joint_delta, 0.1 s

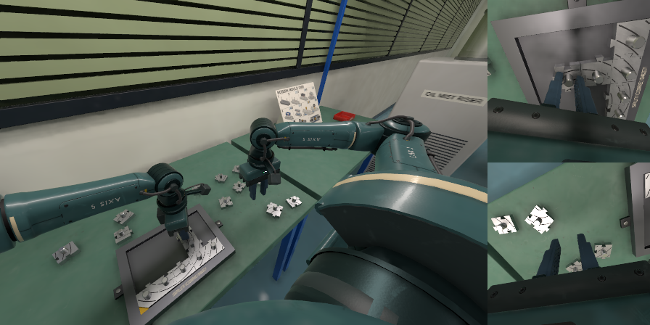R joints 81 80 -82 128 -92 90 -123, 341 -321 112, 1 0 -100, 16 99 0, 28. L joints 93 -5 -108 78 -83 73 -29, 417 -95 40, -1 1 -100, -94 35 1, 20. Torso joints 403. Base. Camera 96 -56 496, 62 -52 -59, -64 -77 0

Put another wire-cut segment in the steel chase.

L500500500500500500500510 B500500500
